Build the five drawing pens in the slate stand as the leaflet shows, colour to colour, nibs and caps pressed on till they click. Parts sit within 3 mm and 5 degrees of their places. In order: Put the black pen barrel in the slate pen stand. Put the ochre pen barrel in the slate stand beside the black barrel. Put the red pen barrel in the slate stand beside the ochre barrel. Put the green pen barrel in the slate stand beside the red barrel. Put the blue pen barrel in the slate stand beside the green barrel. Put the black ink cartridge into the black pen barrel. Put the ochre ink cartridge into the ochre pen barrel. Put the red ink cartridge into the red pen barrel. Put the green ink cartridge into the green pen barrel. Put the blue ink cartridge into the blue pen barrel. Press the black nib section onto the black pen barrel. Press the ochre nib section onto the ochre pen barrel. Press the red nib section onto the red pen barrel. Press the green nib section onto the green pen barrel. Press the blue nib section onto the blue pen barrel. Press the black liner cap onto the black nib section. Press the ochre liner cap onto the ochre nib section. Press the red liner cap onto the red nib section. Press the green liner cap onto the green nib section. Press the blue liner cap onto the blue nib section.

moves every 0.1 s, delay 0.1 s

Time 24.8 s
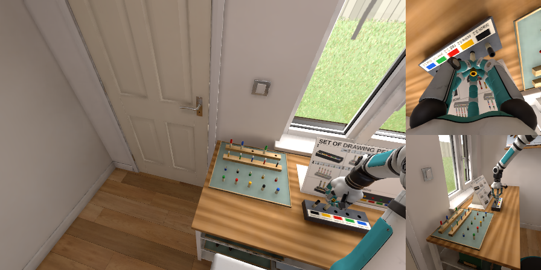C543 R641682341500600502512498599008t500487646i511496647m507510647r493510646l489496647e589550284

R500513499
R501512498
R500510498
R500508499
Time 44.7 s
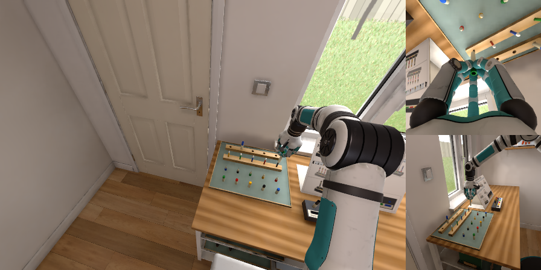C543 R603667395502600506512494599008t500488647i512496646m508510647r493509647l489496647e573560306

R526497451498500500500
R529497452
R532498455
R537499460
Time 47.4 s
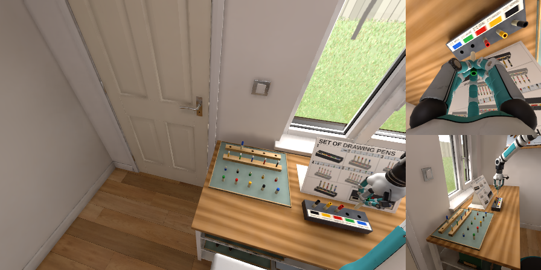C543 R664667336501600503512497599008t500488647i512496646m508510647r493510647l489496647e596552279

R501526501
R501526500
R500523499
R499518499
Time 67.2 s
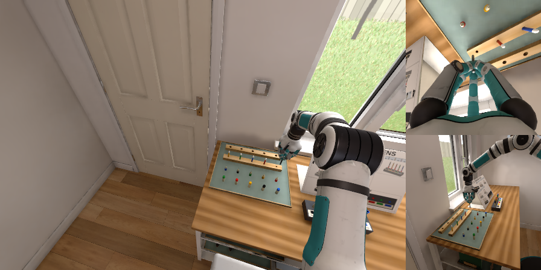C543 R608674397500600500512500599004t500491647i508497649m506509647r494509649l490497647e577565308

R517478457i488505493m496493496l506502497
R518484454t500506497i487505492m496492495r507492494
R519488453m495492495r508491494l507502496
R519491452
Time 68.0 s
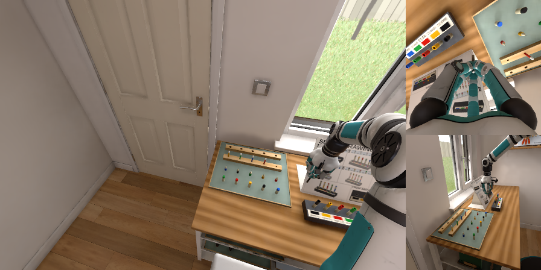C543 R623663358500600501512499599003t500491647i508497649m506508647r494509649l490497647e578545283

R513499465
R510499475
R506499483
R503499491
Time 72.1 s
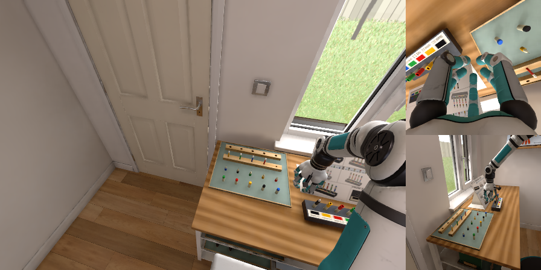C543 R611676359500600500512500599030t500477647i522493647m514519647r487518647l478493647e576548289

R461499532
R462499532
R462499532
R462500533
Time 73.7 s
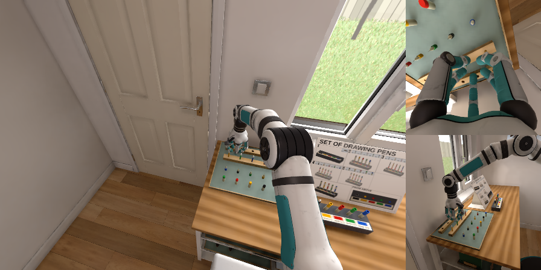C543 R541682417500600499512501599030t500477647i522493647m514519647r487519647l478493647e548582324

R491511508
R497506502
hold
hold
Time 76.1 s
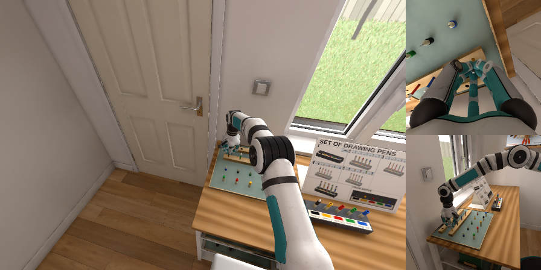C543 R537692421500600500512500599003t500491647i509497647m505508648r495508647l491497647e546590327

R501478498
R505467495
R510461491
R520461483
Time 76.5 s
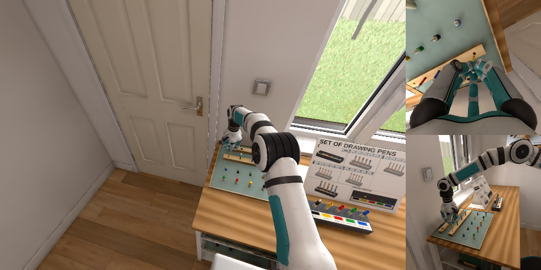C543 R539682420500600500512500599003t500491647i509497647m505508648r495508647l491497647e547585325

R530466475
R537473470
R541479468
R542485466
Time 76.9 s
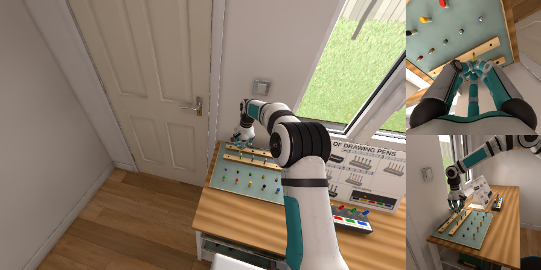C543 R555668408500600501512499599003t500491647i509497647m505508648r495508647l491497647e554565313

R542488465
R542491465t500505497m493491493l508503495
R543493465
R543494465
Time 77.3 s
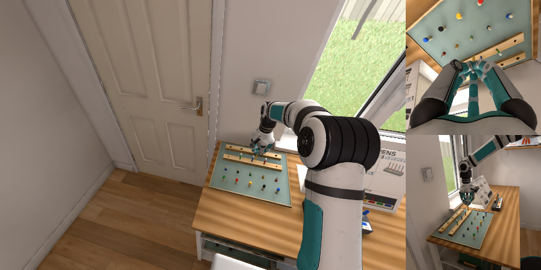C543 R571664395500600501512500599003t500491646i509497647m505508647r495508647l491497647e560557305

R543495465
R543497465
R543498465
R543498465
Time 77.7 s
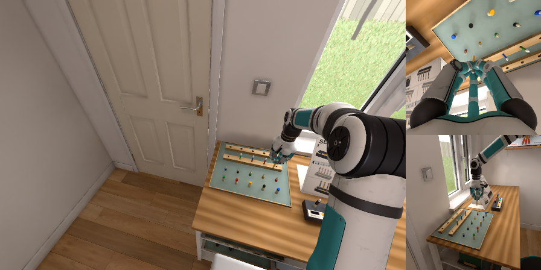C543 R592663379500600500512500599003t500491646i509497647m505508647r495508647l491497647e568549294

R543499465
R543499465
R543499465
R543499465
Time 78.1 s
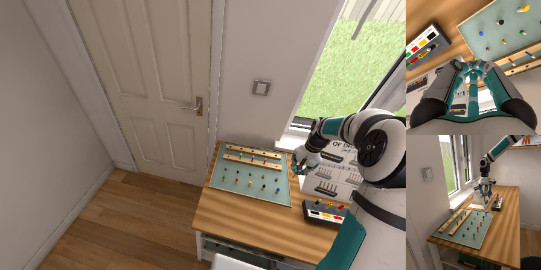C543 R609663366500600500512500599003t500491646i509497647m505508647r495508647l491497647e572546288

R543499465
R543499465
R542499466
R537500470
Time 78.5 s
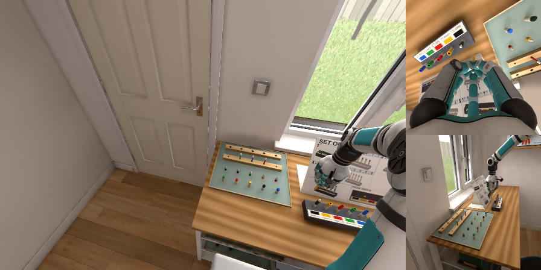C543 R628663351500600500512500599003t500491646i509497647m505508647r495508647l491497647e578544282

R530500475
R522499481
R514499487
R506499494
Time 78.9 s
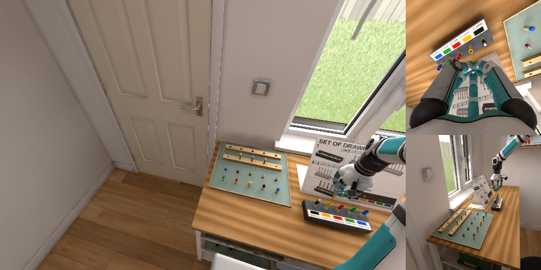C543 R641663341500600500512500599003t500491646i509497647m505508647r495508647l491497647e583545278

R501499498
hold
hold
R500499499t500504498m493490493
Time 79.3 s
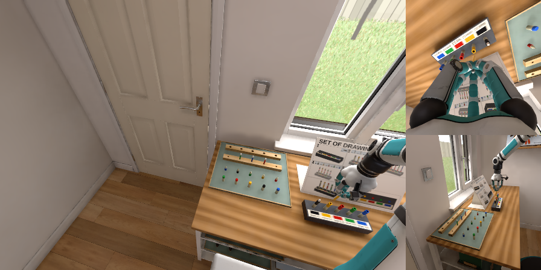C543 R641663341500600500512500599003t500491646i509497647m505508647r495508647l491497647e583545278

R500501499
R500507498
R499514497
R499515498
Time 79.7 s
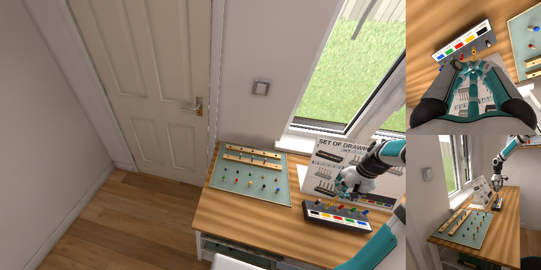C543 R641666340500600500512500599003t500490647i509497647m505508647r495508647l491497647e584545279

R500513499
R500510499
R500508498
R500504499
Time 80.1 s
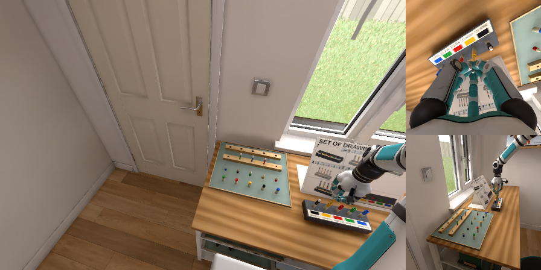C543 R641671340500600500512500599003t500490647i509497647m505508647r495508647l491497647e586547280

hold
hold
hold
R499507500
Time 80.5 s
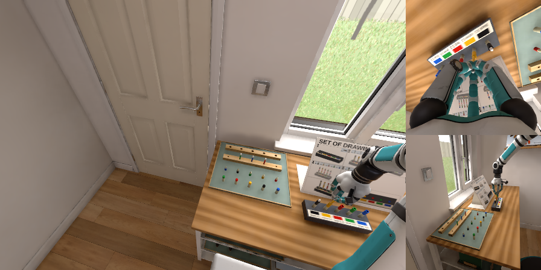C543 R641672340500600500512500599003t500490647i509497647m505508647r495508647l491497647e586547281

R499517500
R499522500
R499522500
R499518500
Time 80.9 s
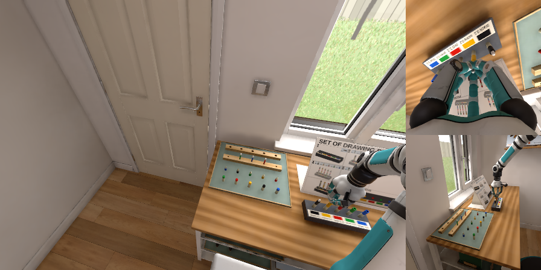C543 R641681341500600500512500599003t500490647i509497647m505508647r495508647l491497647e589550284

R500512500
R500506499
hold
hold
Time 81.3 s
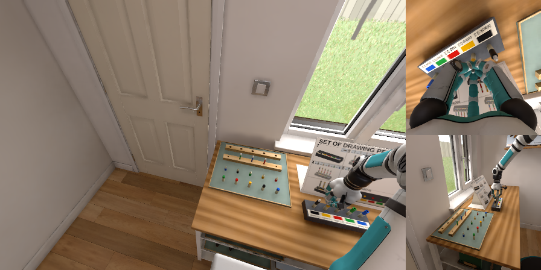C543 R641684341500600500512500599003t500490647i509497647m505507647r495508647l491497647e591552286

R499500499t500502499i495501497m496495497r503496497l504502498
R499499499t500501500i499500500m500499500r500499500l501500500
Rt500499500i501500500m500501500r500501500l499500500
Rm500501500r500501500
R500499499t500499499i501500499m501501499r500501499l499500499
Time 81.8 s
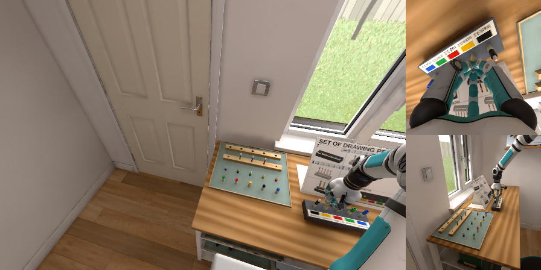C543 R641684341500600500512500599005t500489647i510497648m506509648r494509648l489497648e590552286

R500497499t500499499r499501499
R499490500t500495499i505498499m503504499r497504499l495498499
R496484502t500492501i508497500m505506500r495507500l493497500
R486484510t500490501i510497500m506508500r494508500l491497500
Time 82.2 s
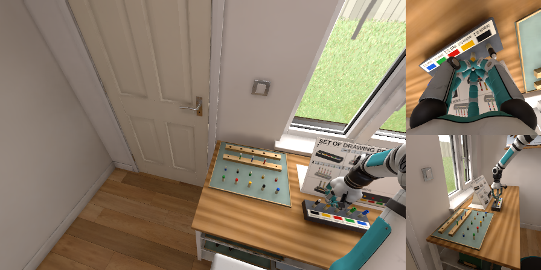C543 R640681341500600500512500599011t500486646i513496647m508511646r492511646l487496647e590551285

R476487520m505507500r495506500l493497500
R468491529
R464495533
R464497535l499500500
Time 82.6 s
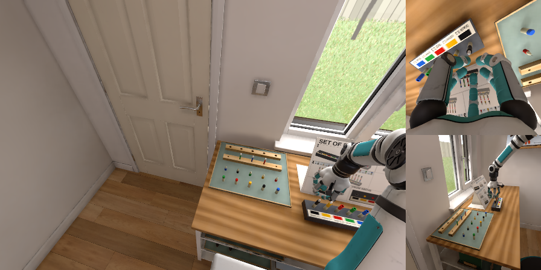C543 R627676353500600500512500599029t500477647i521493647m513518646r487518646l479493646e582549288

R465499536
R466500537
R467500538
R469500540
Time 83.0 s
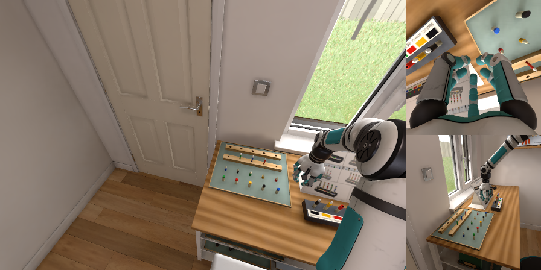C543 R614676368500600499512500599030t500477647i521493647m513519646r487519646l478493646e578551293

R470500541
R471502541
R473503541
R474505542
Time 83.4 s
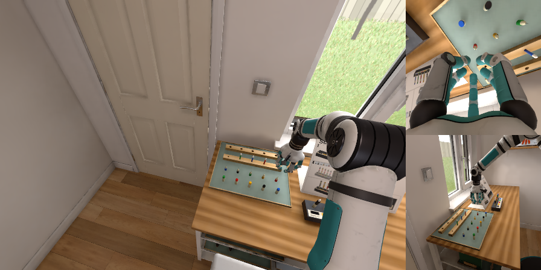C543 R599677388500600499512501599030t500477647i521493647m513519646r487519646l478493647e573560306

R476507542
R480510537
R485512531
R490512520
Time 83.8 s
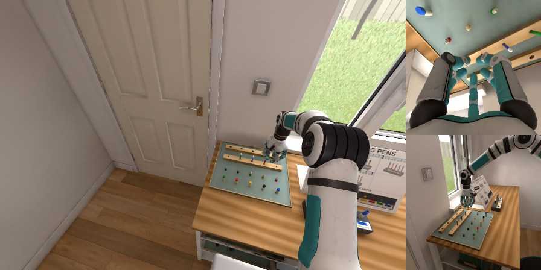C543 R589682405500600499512501599030t500477647i521493647m513519646r487519646l478493646e570572316

R495511510
R499506503
hold
hold
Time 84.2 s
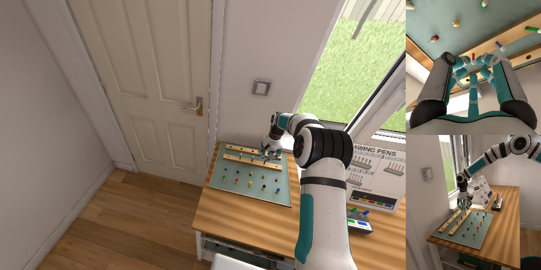C543 R588685408500600500512500599030t500477647i521493647m513519646r487519646l478493646e569576319

hold
R501508499t500504499i496501499m498497500r502498500l503501500
R501515499t500506499i494502499m497496500r502496500l505502500
R500515499t500505500i495502500m497496500r502496500
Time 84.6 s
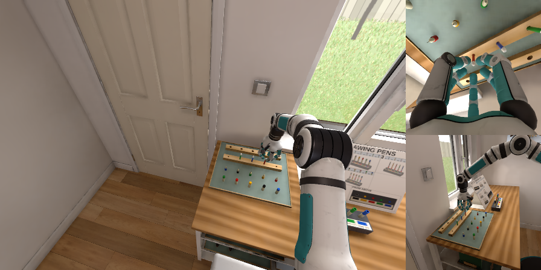C543 R588689408500600500512500599025t500481646i519494646m512517647r488517646l481494647e570577320

R500510499t500504500i496501500m497496500r503496500l505502500
R500506498t500504500i495501500m497496500r503496500l505501500
Rt500505500i495501500m497496500r503496500l505501500
R501499499t500504500i495502500m497495500r503496500l505502500
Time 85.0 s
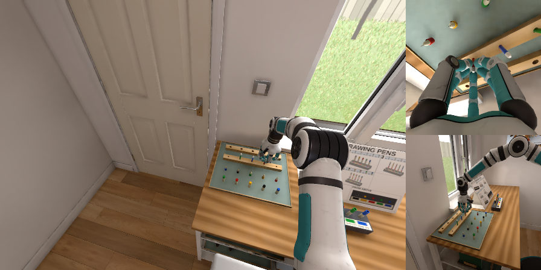C543 R588692408500600500512500599014t500486646i513495647m509512647r491512647l486495647e570579321

Rt500505500i495502500m497495500r503496500l505502500
Rt500505500i494502500m497495500r503496500l506502500
Rt500505500i493502501m496494500r504495500l507502501
Rt500506499i492502501m495493501r504494500l508502501
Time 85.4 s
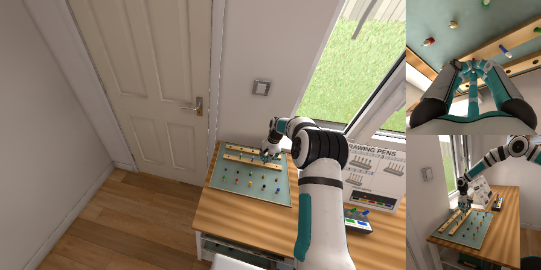C543 R588692408500600500512500599006t500490647i510497648m507509648r493510648l490497648e570579321

Rt500503498i494502497m496494497r503496497l507502497
Rt500506496i489504491m493491491r506492493l511504491
Ri489504490m493491490l511504490
Rt500506496
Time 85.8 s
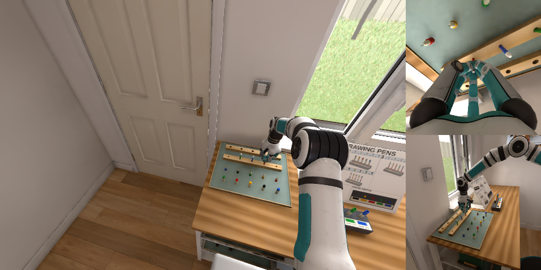C543 R588692408500600500512500599003t500491647i509497649m506508649r494508647l491497649e570579321

Rr505493495l510504493
R501497499t500505497m494492494
R501489499
R501479498
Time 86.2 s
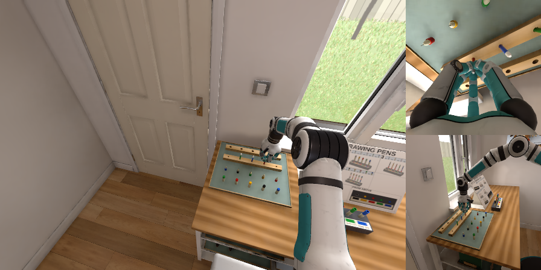C543 R588690408500600500512500599003t500491646i508497648m506508648r494508647l491497648e570578320

R503468494
R508461490
R518461480
R526466471
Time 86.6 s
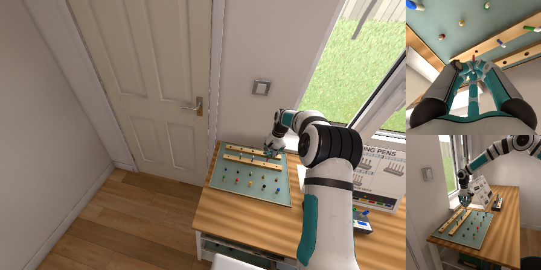C543 R592675403500600500512500599003t500492646i508497648m506508648r494508647l491497648e570568313

R532473464
R535480461
R536485460
R536489460
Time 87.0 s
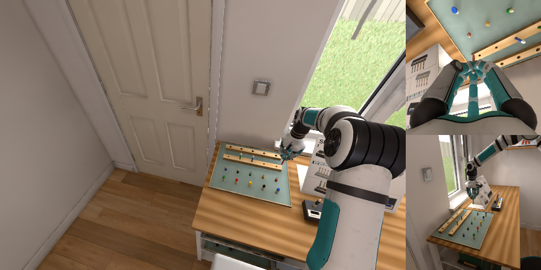C543 R607666388500600501512499599003t500492646i508497648m506508648r494508647l491497648e575557302

R536491459
R537493459
R537495459
R537496459
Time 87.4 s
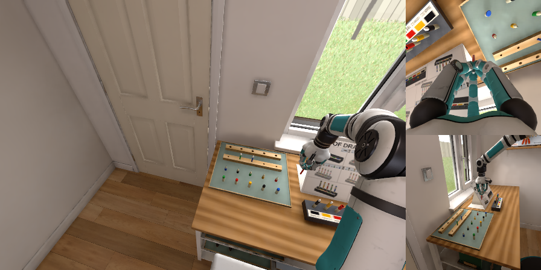C543 R621664372500600501512499599003t500492646i508497648m506508648r494508647l491497648e579552294

R537497459
R537498458
R536499458
R535498460
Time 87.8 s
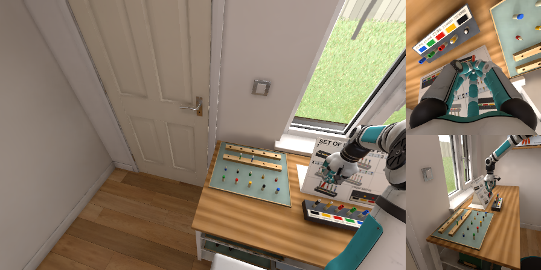C543 R639663353500600501512500599003t500492646i508497648m506508648r494508647l491497648e585548284

R531499464
R526499470
R519499478
R512499486
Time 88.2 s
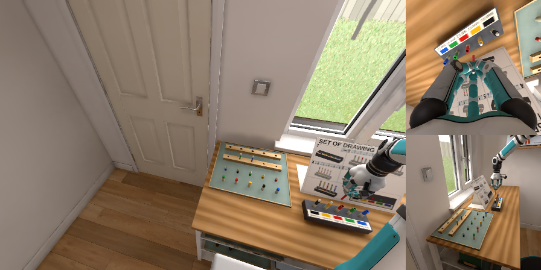C543 R651663340500600500512500599003t500492646i508497648m506508648r494508647l491497648e588547279

R505500493
R501500497
hold
hold
hold
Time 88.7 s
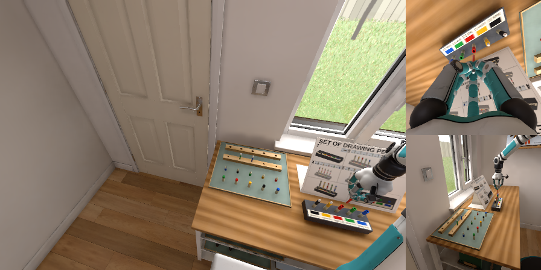C543 R653663338500600500512500599003t500492646i508497648m506508648r494508647l491497648e589547278

hold
R499499500
hold
R499499499
R499499499
Rt500504498i490504494m494491494r505494496l511505493
hold
R500503499
R500511500
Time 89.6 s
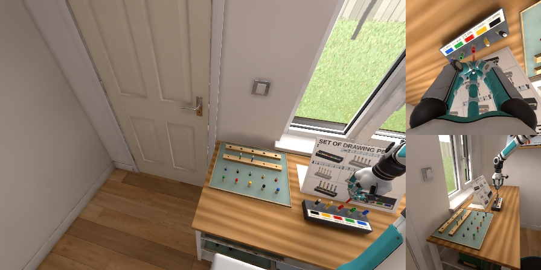C543 R653663338500600500512500599003t500491646i509497648m506508648r494508647l491497648e589548279

R500516500
R499515499
R499511499
R500508499
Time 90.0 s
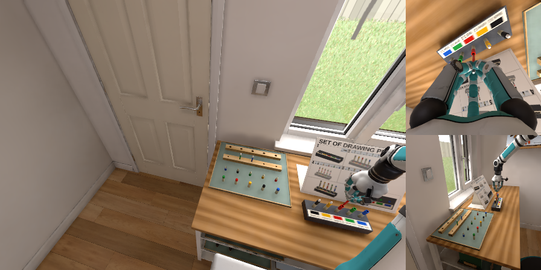C543 R652669338500600500512500599003t500491646i509497648m506508648r494508647l491497648e591550281

R500506499
hold
hold
hold
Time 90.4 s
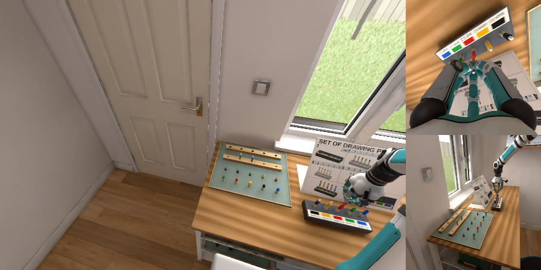C543 R653672338500600500512500599003t500491646i509497648m506508648r494508647l491497648e592550281

R499507499
R499517499
R499522499
R499522499
